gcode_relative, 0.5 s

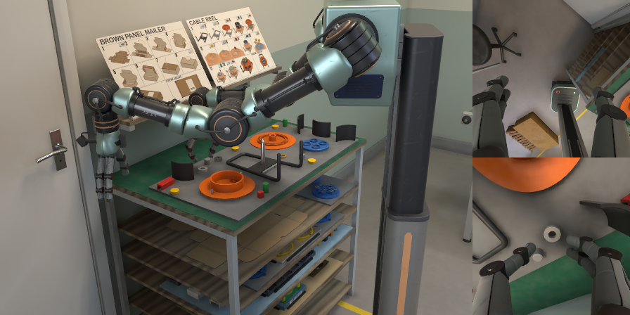R 573 -399 74, 4 -8 -100, 87 50 0, 47, tips 0 -33 145, 12 32 146, -12 32 146. L 657 237 269, 0 0 -100, 0 -100 0, 126, tips 0 75 145, 12 -74 147, -12 -74 147. Base. Camera 148 1383 853, 15 -91 -40, -99 -15 -4

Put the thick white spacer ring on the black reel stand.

T1 G91 G1 X-1.0 Y-0.3 Z-40.6 A0.0 B0.0 C0.0 S48.2
